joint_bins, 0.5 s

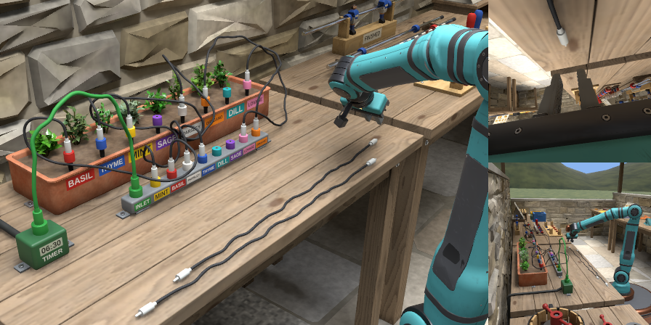R joints 27 -9 125 -52 50 87, 487 -366 883, 7 -70 -71, 99 10 -1, 22. Camera -297 969 1527, 61 -65 -46, -72 -69 1

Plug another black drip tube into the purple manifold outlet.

128 129 131 124 124 133 52
